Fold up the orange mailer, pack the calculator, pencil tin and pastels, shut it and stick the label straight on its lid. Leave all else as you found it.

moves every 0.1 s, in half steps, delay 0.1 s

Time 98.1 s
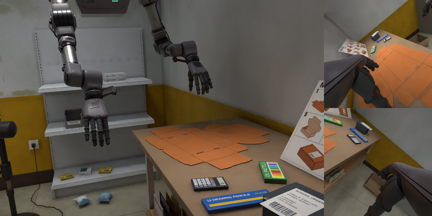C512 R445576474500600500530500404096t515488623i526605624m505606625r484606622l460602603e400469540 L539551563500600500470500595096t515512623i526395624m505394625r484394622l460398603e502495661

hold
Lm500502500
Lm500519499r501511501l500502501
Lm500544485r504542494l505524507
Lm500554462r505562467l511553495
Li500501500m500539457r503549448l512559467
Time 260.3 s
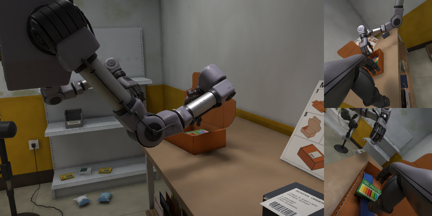C512 R529572505501599516464486592060t515510624i524584626m505585625r486585622l464585610e482558432 L464563560513598488429518568073t515497625i524410626m505409626r485409622l463411609e371547571

B498515478
hold
hold
hold
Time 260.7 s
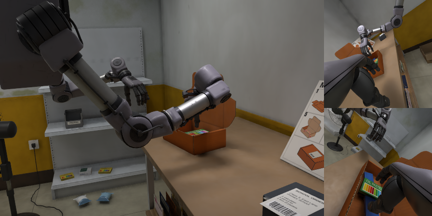C512 R529572503502599516469486594060t515510624i524584626m505585625r486585622l464585610e479558432 L466563561512598487433518572073t515497625i524410626m505409626r485409622l463411609e374547575

hold
hold
hold
R502506501 L497500497t500501500i500498500m500499500r500499500l499497499
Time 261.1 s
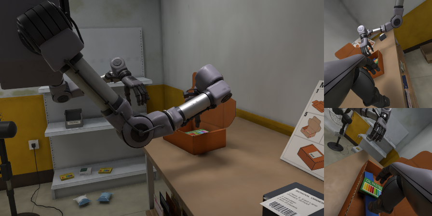C512 R529572503502599516469486594060t515510624i524584626m505585625r486585622l464585610e479558432 L466563561513598487433518572073t515497625i524410626m505409626r485409622l463411609e374547575

R508534508 L476500488t500504500i500495500m500495500r500495500l499494498
R514562515 L459502480500498500500t500508500i501492500m500492500r499492500l498493497
R514568515 L464506481501490502500t500510500i501491500m500490500r499491500l498492497
R513552511 L489508491501482502500t500510499i501491499m500489500r499490500l498493497
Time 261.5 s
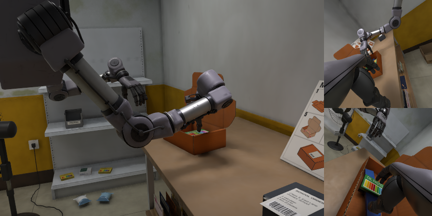C512 R531581505502599515469486594060t515510624i524584626m505585625r486585622l464585610e479558433 L461563558512598488432517571086t515504625i525402626m505403626r485403622l462406607e364542577

R511532503 L538508510500480500500i501494499l499494497
R506522500 L577506530500482500500t500503499r500496500
R502520499 L598506539501484502500
R502518499500502500500 L601504540501484502500r500499500
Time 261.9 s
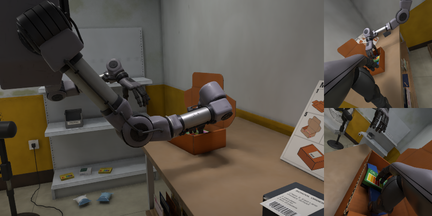C512 R532588506502599516469486594060t515510624i524584625m505585625r486585622l464585610e479558433 L470565561513599490423517561096t515512623i526395624m505394626r484394622l460399604e377549573

L597504541501486502500
R498516499 L597504543502486501500
L597504543502486501500
Rm500499500 L597504541502488501500
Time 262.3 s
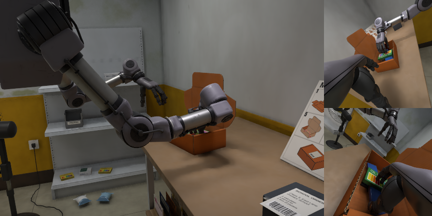C512 R533588506502598517470484594060t515510624i524585625m505585625r486585622l464585610e479558432 L488566569512599491417515554096t515512623i526395624m505394626r484393622l460398603e394553569

Ri500498500 L595504542502488499500
L595502542504488499500
Ri500498501 L578502534504490501500
L562502528502492499500
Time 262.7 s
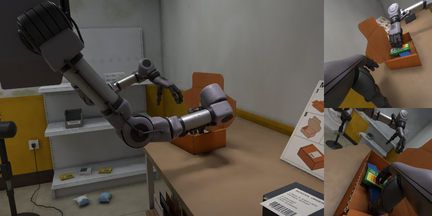C512 R533588506502598518470484594060t515510624i524585625m505584625r486585622l464585610e479558432 L510567579512599493412514546096t515512623i526395624m505394626r484393622l460398603e418548566

L533502516502494499500
hold
L498500501
hold
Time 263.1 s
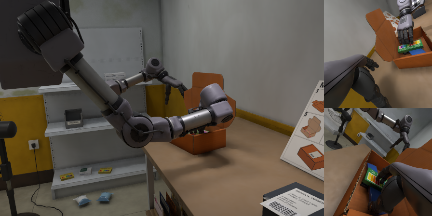C512 R533588506501598518470484594059t515510624i524585626m505584625r486585622l464585610e479558432 L517567581512599494411514543096t515512623i526395624m505394626r484393622l460398603e422546566

hold
Ri500498500
hold
hold
Rm500501500
hold
Ri500497501
hold
hold
hold
hold
hold
hold
Ri500497500
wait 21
L510504468
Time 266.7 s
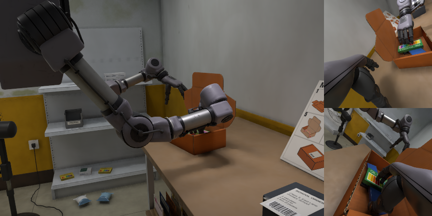C512 R533588506501598518470484594060t515510624i524584625m505585625r486585622l464585610e479558432 L517567581513599494411514543096t515512623i526395624m505394626r484393622l460398603e422546566

L514504438
L486504435
L453502453
L445504468500504500500
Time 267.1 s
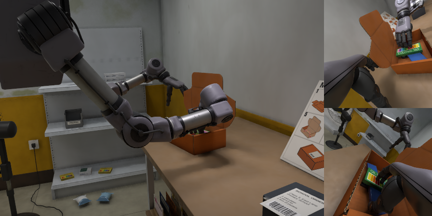C512 R533588506501598518470484594060t515510624i524585625m505585625r486585622l464585610e479558432 L516568571513599494411514543096t515512623i526395624m505394626r484393622l460398603e419552561

L457504466500510500500
L469506465502518499500
L478506465505526496500
L485508463507534494500
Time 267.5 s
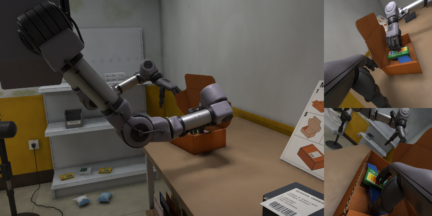C512 R533588506501598518470484594060t515510624i524584625m505585625r486585622l464585610e479558432 L508568564513599495415514550096t515512623i526394624m505394626r484393622l460398603e414555559

L492510463507536494500
L494510471505530496500
L492508479505524496500
L489506482505520496500m500499499
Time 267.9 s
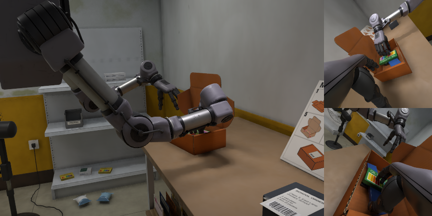C512 R533588506501598518470484594060t515510624i524585625m505585625r486585622l464585610e479558432 L506570558516599497429514569096t515512623i526395624m505395626r484393622l460398603e415557556

L487508483505520495500
L491508482503520495500m500498499
Ri500496501 L497506480503520495500m500497499
L500502479505520495500
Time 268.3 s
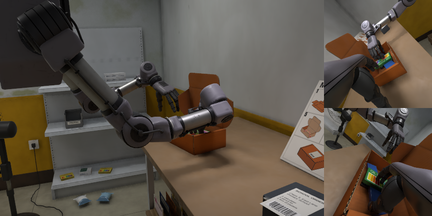C512 R533588506501598518470484594060t515510624i524584625m505585625r486585622l464585610e479558432 L505571555519598497438514578096t515512623i526395624m505395625r484393622l460398603e415557555

L500502477505518495500m500499500
L509504473505516495500r500498499
L519506465505516495500
Ri500497500 L531504464503510495500m500501500r500497499
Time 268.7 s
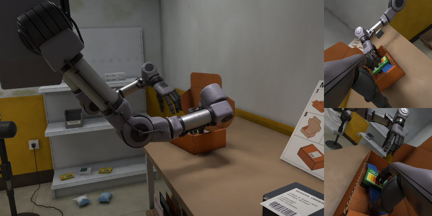C512 R533588506501598518470483594059t515510624i524584626m505585625r486585622l464585610e479558432 L507572549523597498451514586096t515512623i526395624m505393625r484396622l460399604e419558550

L536502471l500498499
L541500482l499497498
L542500492
Ri500497500 L538500502r500501500l499497498
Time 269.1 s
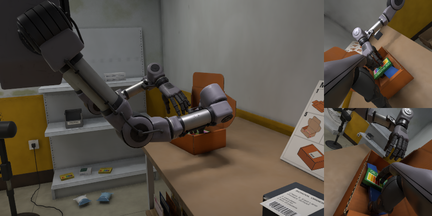C512 R533588506502598518470484594060t515510624i524584626m505585625r486585622l464585610e479558432 L515572544525597498454514588096t515512623i526395624m505394625r484393622l461400604e426556546

L535500505
L527500507
Ll499495497
L482500495l499495497
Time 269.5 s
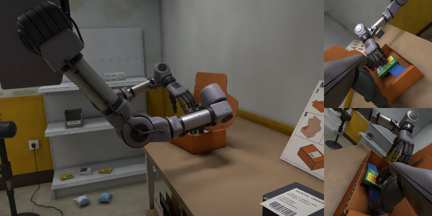C512 R533588506502598518470484594060t515510624i524585625m505585625r486585622l464585610e479558432 L521572545525597498454514588096t515512623i526395624m505394625r484394622l461400604e431553547

L453500486l499495497
Ri500496500 L433500484
L427496485499498502500l499497498
L418486490496490507500
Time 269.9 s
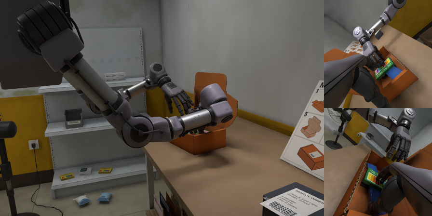C512 R533588506502598518470484594060t515510624i524585625m505585625r486585622l464585610e479558432 L513572543525597498454514588096t515512623i526395624m505394625r484394622l460397602e424558546

L415478495493484512500l500499500
L444484499493488510500l500501501
L477494500
Ri500496501
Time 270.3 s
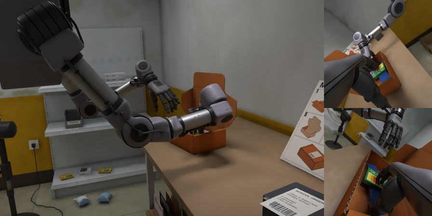C512 R533588506502598518470484594060t515510624i524584625m505585625r486585622l464585610e479558432 L498568542520598496446514583096t515512623i526395624m505394625r484394622l460397602e412562549

hold
hold
hold
R499508496
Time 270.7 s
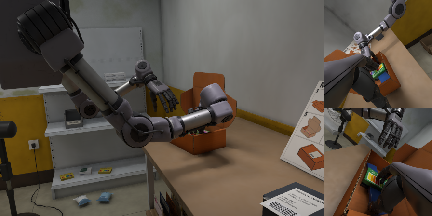C512 R533588506502598518470484594060t515510624i524584625m505585625r486585622l464585610e479558432 L498568542519598496446514583096t515512623i526395624m505394625r484394622l460399604e412562549

R499496496i500495500 L501500496500498500500t500495501i499505501m500503500r500502500l500502501
R495468497 L516502477501484502500t500491501i499509501m500506500r501506500l501504502
R493438491t500498500i500499500m500502500r500502500l500502500 L535502455499472502500t500489501i499510500m500509500r501508500l501506503
R500426469498502499500t500494500i501508500m500505500r500505500l499505499 L544502444498466501500t500489501i499510500m500510500r501510500l501506503
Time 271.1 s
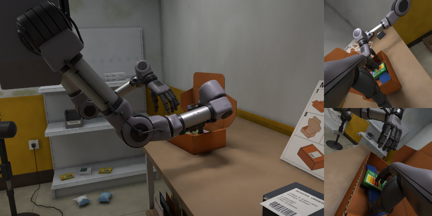C512 R532581505502599516470486594058t515509624i524580626m505585625r486585622l464586610e479558433 L501569537519598498437514577087t515504624i525404625m505400625r484400622l462404606e414563544

R507434442498504501500t500491500i501512500m500508500r499508500l499507498 L544504444498464501500i499509500m500510500r501510500l502507503
R514456417499508502500t500489500i501513500m500510500r499510500l498508497 L540510449497464503500m500510500r501510500l502509502
R525478404501512504500t500489500i501512500m500511500r499511500l498508497 L539520456497466503500t500498498i499505500m500505500r500505500l501505501
R537486396501514504500t500489499i501511499m500511500r499511500l498508496 L541548468500478500500t500499499m500505500r500505500l501503500
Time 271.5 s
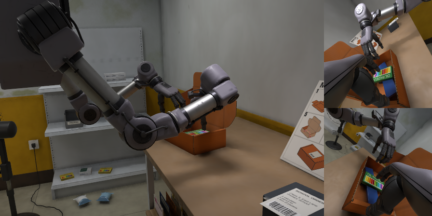C512 R535571490502599515476486596085t515497625i525597626m505597625r485597622l462595607e483558420 L510571527517599500419514557068t515496625i524413625m505412625r486412622l464414609e418566528

R547486400499516502500t500491499i501508499m500509500r499509500l498507496 L538574481t500497500i500502500m500504500l500501500
R560486410499518502500i501505499 L530574496t500499500m500500501r500503500
R573488426499520504500l499504498 L519558503500500500500t500493500i500504500m500501500
R589490448499522504500m500501500 L511540503t500499500i500501500m500501500
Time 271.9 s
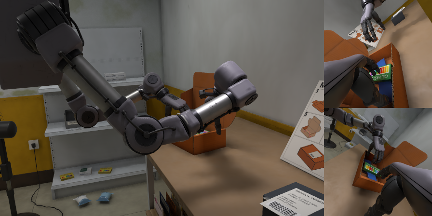C512 R547568470502599515489485598096t515488623i526605624m505606625r484606622l461599605e489553404 L517585525517599501417513554063t515493624i524416625m505414625r486415622l464415609e418567523

R601492476499522504500 L504526501t500499500m500501500
R606494508499522502500 L501520502t499500500m500501500
R600498532499520502500 L499518502t500499500i500499500
R584500539498516501500 L499518502
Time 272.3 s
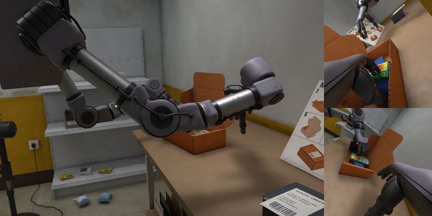C512 R568567470500599514505486599096t515488623i526605624m505606625r484606622l460602603e500541410 L518588525518598500417515554060t515491624i524417625m505415625r486415622l464415609e417567522

R565502538499510498500 L498518501i500498501
R534502524499506498500
hold
L496518501
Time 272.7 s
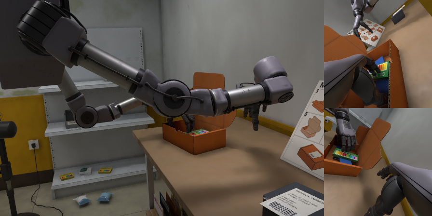C512 R577567475501599514510486599096t515488623i526605624m505606625r484606622l460602603e505534416 L518588525519598500418516555060t515491624i524416625m505416625r486415622l464415609e417567523

R500500500 Li500498500
R500500500
hold
Li500500501
hold
Li500501501
hold
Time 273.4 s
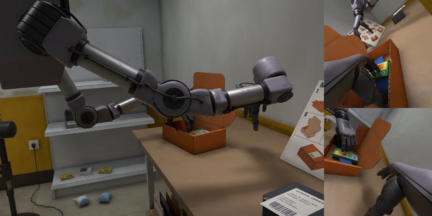C512 R577567475501599514510486599096t515488623i526605624m505606625r484606622l460602603e505535416 L518588525519598500418516554061t515491624i524415625m505416625r486415622l464415609e417567523

hold
Li500501500
hold
hold
Li500502500
hold
hold
Li500502501
hold
hold
Li500503501
hold
hold
hold
hold
hold
Li500503500
hold
hold
Li500503500
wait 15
R477502523500502500500
R455504540
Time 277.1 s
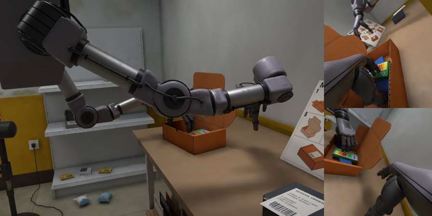C512 R577567475501599514510486599096t515488623i526605624m505606625r484606622l460602603e504536417 L518588525519598500418516554060t515491624i524416625m505416625r486415622l464415609e417567523

R438506522
R434504487
R440504473500496500500
R450506483500492500500 Li500504500
